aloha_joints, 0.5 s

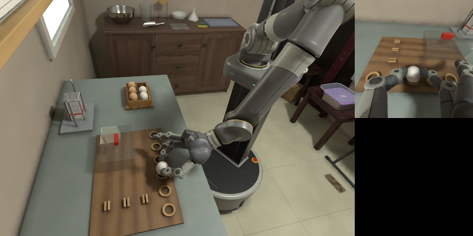R joints -51 50 -29 119 83 -34 88, 656 74 79, 69 -44 -57, -53 -85 2, 28, tips 0 -27 176, 30 106 170, 0 24 178, -30 104 172. Torso joints 793. Base. Camera 940 376 676, -54 -50 -67, -73 68 7
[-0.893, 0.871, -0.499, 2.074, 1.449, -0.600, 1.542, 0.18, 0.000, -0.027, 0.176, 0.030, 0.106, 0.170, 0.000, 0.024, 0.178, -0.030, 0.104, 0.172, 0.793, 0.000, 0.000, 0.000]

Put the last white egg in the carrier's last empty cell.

[-0.905, 0.817, -0.516, 2.092, 1.485, -0.591, 1.473, 0.08, 0.000, -0.020, 0.173, 0.030, 0.095, 0.175, 0.000, 0.012, 0.174, -0.030, 0.099, 0.175, 0.793, 0.000, 0.000, -0.001]
